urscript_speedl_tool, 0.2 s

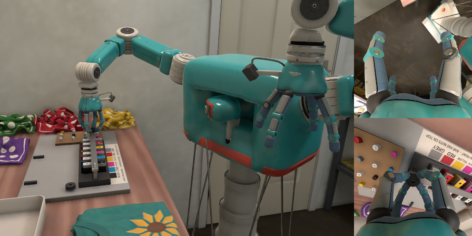R -308 398 1098, 1 100 1, -12 1 -99, 22, tips 0 -17 122, 18 0 122, 0 18 122, -17 0 122. L 216 187 524, 0 100 -1, -64 1 77, 126, tips 0 73 123, 73 0 123, 0 -73 123, -73 0 123. Base. Camera 488, 1 30 95, 100 -3 0

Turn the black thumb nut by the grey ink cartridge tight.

speedl(in_tool([0.000, 0.000, 0.000, 0.00, 0.00, -0.04]), a=5) # right
rq_move(241) # right
set_thumb([0.000, -0.019, 0.014]) # right
set_index([0.022, -0.003, 0.015]) # right
set_middle([0.000, 0.023, 0.015]) # right
set_ring([-0.022, -0.003, 0.017]) # right
speedl(in_tool([0.000, 0.000, 0.000, 0.00, 0.00, 0.00]), a=5) # left
rq_move(0) # left
set_thumb([0.000, 0.000, 0.000]) # left
set_index([0.000, 0.000, 0.000]) # left
set_middle([0.000, 0.000, 0.000]) # left
set_ring([0.000, 0.000, 0.000]) # left
set_base([0.000, 0.000, 0.00])
